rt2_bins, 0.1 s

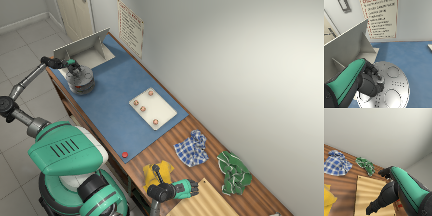R 378 -387 304, 21 -11 -97, 88 -41 24, 96, tips 15 -12 123, 21 106 124, 4 106 125, -13 107 122, -28 104 102. L 389 593 158, 23 -37 -90, -86 -51 0, 14, tips 15 -27 124, 15 -66 126, 6 -45 63, -10 -43 56, -22 -42 51. Base. Camera 67 -382 1354, 42 31 -85, 74 -66 13

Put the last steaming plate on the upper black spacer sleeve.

0 128 128 128 128 128 128 0 128 128 128 128 128 128 128 128 128 128 128 128 128 128 128 128 128 128 128 128 128 214 129 130 128 128 126 128 128 128 128 128 128 128 128 128 128 128 128 128
